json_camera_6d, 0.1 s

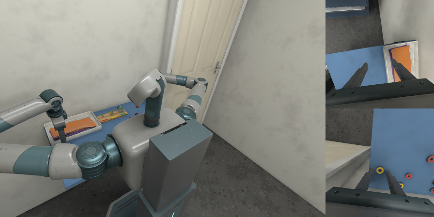R -112 -66 1443, -25 71 66, -77 27 -58, 51. L -557 141 902, -25 71 66, -59 -65 47, 90. Base. Camera 1620, 14 -81 -57
{"right": {"position": [-0.112, -0.066, 1.443], "rotation": [0.590, 0.651, -0.477, -0.769, 0.272, -0.579], "gripper": 0.051}, "left": {"position": [-0.557, 0.141, 0.902], "rotation": [-0.768, 0.276, -0.578, -0.591, -0.652, 0.475], "gripper": 0.090}, "base": [0.000, 0.000, 0.000]}

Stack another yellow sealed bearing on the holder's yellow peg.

{"right": {"position": [-0.113, -0.060, 1.446], "rotation": [0.590, 0.652, -0.476, -0.769, 0.273, -0.578], "gripper": 0.051}, "left": {"position": [-0.557, 0.141, 0.902], "rotation": [-0.768, 0.277, -0.577, -0.592, -0.652, 0.475], "gripper": 0.090}, "base": [0.000, 0.000, 0.000]}
